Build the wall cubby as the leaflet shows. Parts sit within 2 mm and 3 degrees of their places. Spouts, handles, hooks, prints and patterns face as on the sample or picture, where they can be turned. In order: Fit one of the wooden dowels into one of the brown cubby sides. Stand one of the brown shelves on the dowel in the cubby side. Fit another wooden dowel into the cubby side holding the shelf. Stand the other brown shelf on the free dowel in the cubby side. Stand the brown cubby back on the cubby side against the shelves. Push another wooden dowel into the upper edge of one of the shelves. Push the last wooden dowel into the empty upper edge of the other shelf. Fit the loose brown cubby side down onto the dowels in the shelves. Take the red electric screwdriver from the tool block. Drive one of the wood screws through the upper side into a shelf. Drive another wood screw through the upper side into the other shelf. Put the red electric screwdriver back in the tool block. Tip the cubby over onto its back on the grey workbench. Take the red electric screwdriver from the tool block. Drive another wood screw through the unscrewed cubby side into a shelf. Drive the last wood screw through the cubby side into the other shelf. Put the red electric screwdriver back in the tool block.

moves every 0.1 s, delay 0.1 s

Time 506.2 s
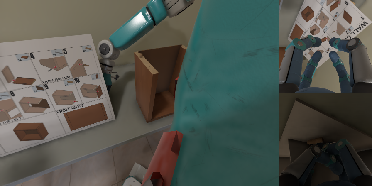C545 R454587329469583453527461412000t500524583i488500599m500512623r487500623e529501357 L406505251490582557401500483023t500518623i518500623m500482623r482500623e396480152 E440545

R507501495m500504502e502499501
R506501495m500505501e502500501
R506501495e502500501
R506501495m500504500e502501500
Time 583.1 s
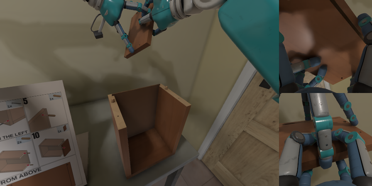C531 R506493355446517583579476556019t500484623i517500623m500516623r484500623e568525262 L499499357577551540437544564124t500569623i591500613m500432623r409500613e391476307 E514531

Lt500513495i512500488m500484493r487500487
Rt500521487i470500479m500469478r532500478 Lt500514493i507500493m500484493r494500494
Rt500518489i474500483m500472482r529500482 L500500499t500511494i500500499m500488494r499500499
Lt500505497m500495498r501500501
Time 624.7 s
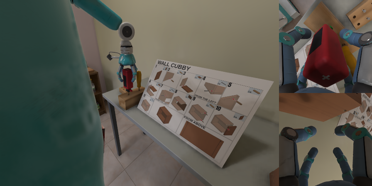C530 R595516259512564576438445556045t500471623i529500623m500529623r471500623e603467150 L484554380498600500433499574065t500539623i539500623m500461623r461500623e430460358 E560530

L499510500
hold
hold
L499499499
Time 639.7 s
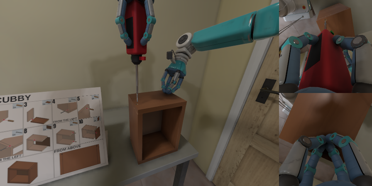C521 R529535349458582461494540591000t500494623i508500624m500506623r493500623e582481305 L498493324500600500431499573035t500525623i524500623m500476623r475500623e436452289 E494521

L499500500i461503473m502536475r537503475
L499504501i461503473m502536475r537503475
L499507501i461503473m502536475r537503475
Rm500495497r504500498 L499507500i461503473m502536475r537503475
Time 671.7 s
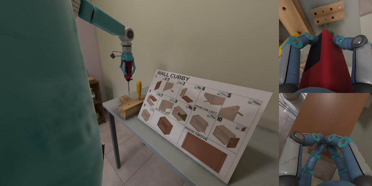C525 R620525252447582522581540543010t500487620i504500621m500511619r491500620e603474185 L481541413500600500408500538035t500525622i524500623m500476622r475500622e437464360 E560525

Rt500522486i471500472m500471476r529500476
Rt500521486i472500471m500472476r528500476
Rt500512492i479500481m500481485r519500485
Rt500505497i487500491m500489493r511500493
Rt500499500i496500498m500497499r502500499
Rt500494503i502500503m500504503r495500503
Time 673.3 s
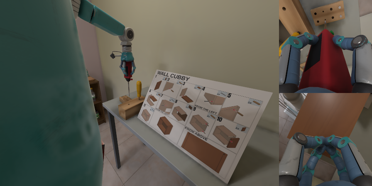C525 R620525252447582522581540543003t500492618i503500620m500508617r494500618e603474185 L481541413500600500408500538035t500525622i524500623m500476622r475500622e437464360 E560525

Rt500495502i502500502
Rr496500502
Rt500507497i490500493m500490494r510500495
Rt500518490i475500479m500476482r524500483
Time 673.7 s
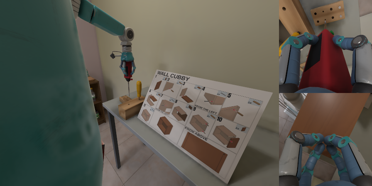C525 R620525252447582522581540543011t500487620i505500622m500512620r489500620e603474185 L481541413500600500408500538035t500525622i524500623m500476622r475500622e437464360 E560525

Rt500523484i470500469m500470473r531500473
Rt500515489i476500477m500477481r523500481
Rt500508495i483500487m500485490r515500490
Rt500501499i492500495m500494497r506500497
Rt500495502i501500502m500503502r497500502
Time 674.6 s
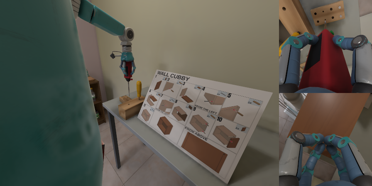C525 R620525252447582522581540543006t500490619i503500621m500509618r493500619e603474185 L481541413500600500408500538035t500525622i524500623m500476622r475500622e437464360 E560525

Rt500523484i471500469m500471473r531500473
Rt500515490i477500478m500478482r523500481
Rt500508495i484500487m500486490r515500490
Rt500501499i492500495m500494497r506500497
Rt500495502i501500502m500503502r497500502
Rt500495502i502500502m500504503r495500502
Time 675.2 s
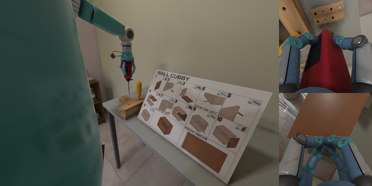C525 R620525252447582522581540543004t500491619i503500620m500508618r494500619e603474185 L481541413500600500408500538035t500525622i524500623m500476622r475500622e437464360 E560525

hold
Rt500504498i493500495m500494496r506500496
Rt500515491i478500482m500478485r521500485
Rt500523484i469500468m500469472r531500473
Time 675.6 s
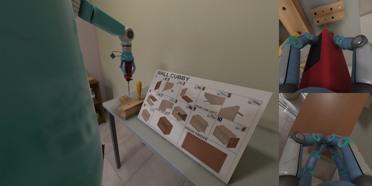C525 R620525252447582522581540543007t500489619i503500621m500510619r493500619e603474185 L481541413500600500408500538035t500525622i524500623m500476622r475500622e437464360 E560525

Rt500517488i474500475m500475480r525500480
Rt500510494i481500485m500484488r516500489
Rt500503498i490500493m500492495r508500496
Rt500497501i499500500m500501501r499500501
Rt500495502i502500502m500504502r495500502
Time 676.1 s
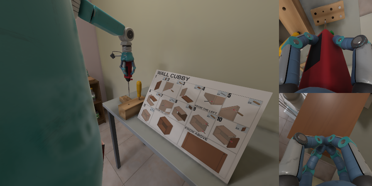C525 R620525252447582522581540543006t500490619i504500621m500509619r493500619e603474185 L481541413500600500408500538035t500525622i524500623m500476622r475500622e437464360 E560525

Rm500503502r496500502
hold
Rt500510495i485500489m500486491r514500491
Rt500520487i472500474m500473478r527500478
Rt500522484i470500469m500470473r530500473
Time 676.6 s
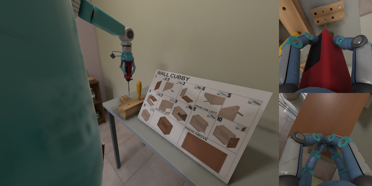C525 R620525252447582522581540543004t500491619i503500620m500508618r494500619e603474185 L481541413500600500408500538035t500525622i524500623m500476622r475500622e437464360 E560525

Rt500513491i477500480m500479484r521500484
Rt500506496i485500489m500488492r512500492
Rt500500499i494500497m500496499r503500499
Rt500495502i502500502m500504502r495500502 L499496499
Rt500495502m500504502r496500502 L501486497501500499500
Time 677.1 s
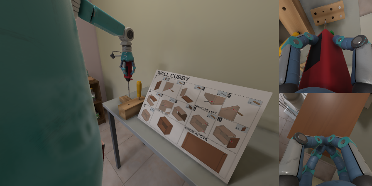C525 R620525252447582522581540543004t500491619i503500621m500508619r494500619e603474185 L481541413500600500408500538035t500525622i524500623m500476622r475500622e437464360 E560525

Ri501500501 L504473494501500498500
Rt500507497i490500493m500491494r510500495 L506460491501500497500
Rt500518490i476500479m500476483r524500483 L507451489502499497500
Rt500523484i470500468m500470473r530500473 L508447488502499497500
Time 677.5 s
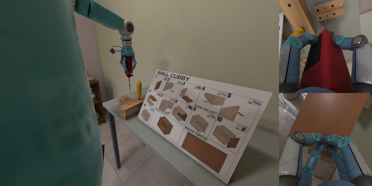C525 R620525252447582522581540543003t500491619i503500620m500508618r494500619e603474185 L484526410503600502407502538035t500525622i524500623m500476622r475500622e432458358 E560525

Rt500516489i475500477m500477482r523500481 L509446488501499496500
Rt500509494i483500487m500485490r515500489 L509446489501499496500
Rt500502499i492500495m500494497r506500497 L508446489502499496500
Rt500495502i501500501m500503502r496500502 L508446488502499496500
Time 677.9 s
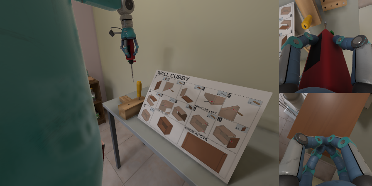C525 R620525252447582522581540543002t500492619i503500620m500508618r494500618e603474185 L488506406508600504407506537035t500525622i524500623m500476622r475500622e429453355 E560525

Rt500495502i502500502m500504502r495500502 L509446487502499496500
L515455481502499494500
Rt500501499i497500498m500498499r502500499 L523465473504498491500
Rt500513493i481500486m500482489r518500489 L529479466505497489500
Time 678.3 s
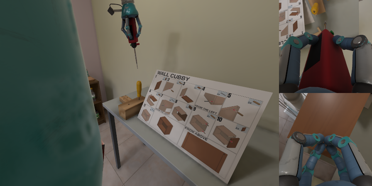C525 R620525252447582522581540543011t500487621i505500622m500511620r490500620e603474185 L494486399516598508407512535035t500525622i524500623m500476622r476500622e427450354 E560525

Rt500522485i470500471m500470476r530500476 L532491461506497487500
Rt500520486i471500471m500472476r528500476 L534497459506497486500
Rt500512492i478500482m500480486r519500486 L534498459506497487500
Rt500505496i486500490m500488493r511500493 L534498460506498487500
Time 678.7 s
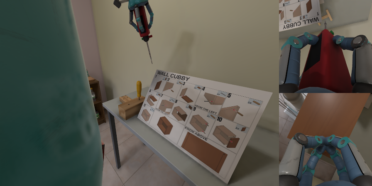C525 R620525252447582522581540543001t500493618i503500620m500507618r495500618e603474185 L511483381535592520409528532035t500525622i524500623m500476622r476500622e424449351 E560525

Rt500499500i495500498m500497499r501500499 L533498461506498487500
Rt500495502i501500501m500503502r495500502 L527498467505498489500
Rm500503502 L520498475504498491500
Rt500497501m500502501 L511498485
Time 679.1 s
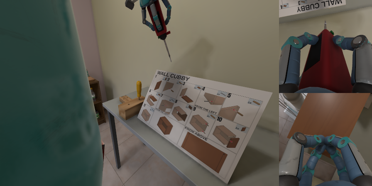C525 R620525252447582522581540543009t500488620i504500622m500510620r491500620e603474185 L523483367548583528414539532035t500525622i524500623m500476622r476500622e425449352 E560525

Rt500507497i489500493m500490494r510500495 L503498494
Rt500517489i476500479m500477481r524500482 L500498499500500499500
Rt500523483i470500469m500470472r531500473
Rt500516489i476500477m500477481r524500481
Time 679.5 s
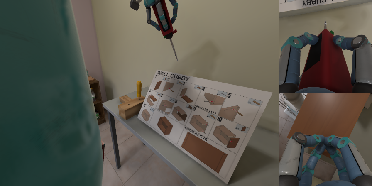C525 R620525252447582522581540543002t500492618i502500620m500508618r494500618e603474185 L524483366550582529415541532035t500525622i524500623m500476622r476500622e426449353 E560525

Rt500508495i484500487m500486490r515500490
Rt500502499i492500495m500494497r506500497
Rt500495502i501500502m500503502r497500502
Rt500495502i502500502m500504502r495500502 L498497499 B502500493
B505500478
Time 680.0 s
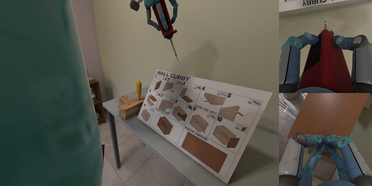C525 R620525252447582522581540543009t500488620i504500622m500511620r492500620e603474185 L524483366550582529415541532035t500525622i524500623m500476622r476500622e426449353 E560525

R500499499t500501499i498500498m500498499r502500499 L501498499 B508499460
R501499498t500513493i482500486m500482489r518500489 B511498445
R502500498t500522486i470500472m500470476r530500476 B514497438
Rt500520486i471500472m500471476r528500476 B514496437
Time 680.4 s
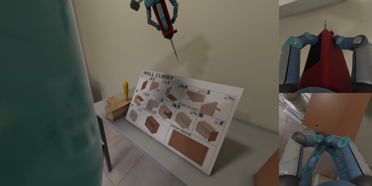C525 R620525252447582522581540543002t500492618i503500620m500507618r494500619e603474184 L525483366550582529415541532035t500525622i524500623m500476622r476500622e426449353 E560525

Rt500512492i478500482m500480486r519500485 B513494446
Rt500505497i486500491m500489493r511500493 L499497499 B511491460
Rt500499500i495500498m500498499r502500499 L499497499 B509489477
Rt500495502i501500501m500504502r496500502 L497497500 B505488492
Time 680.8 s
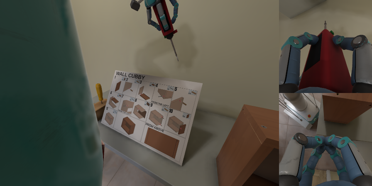C525 R620525252447582522581540543003t500491619i503500621m500508619r494500619e602474184 L525483366550582529414541532035t500525622i524500623m500476622r476500622e426449353 E560525

R496497500r496500502 L494497499
hold
Rt500506497i490500494m500491495r508500495
Rt500516490i478500481m500478483r523500483
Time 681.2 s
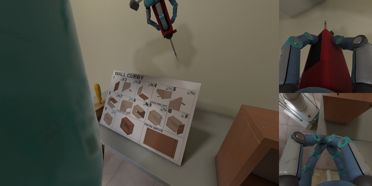C525 R620525252448582522581540543008t500488620i503500621m500511620r491500620e603474185 L524482366550582529415541532035t500525622i524500623m500476622r476500622e426449353 E560525

Rt500523483i470500468m500470472r531500472
Rt500516489i475500476m500477480r524500480
Rt500509494i483500486m500485489r516500489
Rt500502498i491500494m500493496r507500496
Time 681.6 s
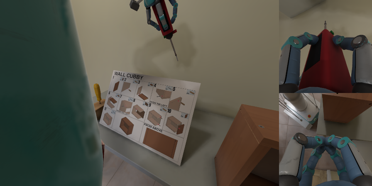C525 R620525252447582522581540543002t500492618i503500620m500508618r494500618e603474185 L524483366550582529415541532035t500525622i524500623m500476622r476500622e426449353 E560525

Rt500496502i500500501m500502502r498500502
Rt500495502i502500502m500504503r495500502 B500500500
Rm500503502 E498500
E484504
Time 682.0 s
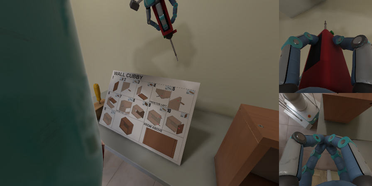C525 R620525252447582522581540543010t500488620i505500622m500511620r491500620e603474185 L524483366550582529415541532035t500525622i524500623m500476622r476500622e426449352 E560525

Rt500500501r500500501 E458511
Ri499500500m500498500r502500500 E425519
R500499501t500502500i498500499m500497500 L499498500 E394527
Rt500502500i497500499r503500500 E370533
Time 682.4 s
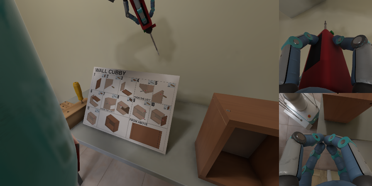C530 R605523291443582503562540567009t500488621i504500622m500511621r491500621e612472221 L478481367538582543409541502035t500525622i524500623m500476622r476500622e389447321 E540530

Ri497500499m500497500r502500500 E356537
Rr502500500 E353538
R500499499t500501500 E362536
E382530
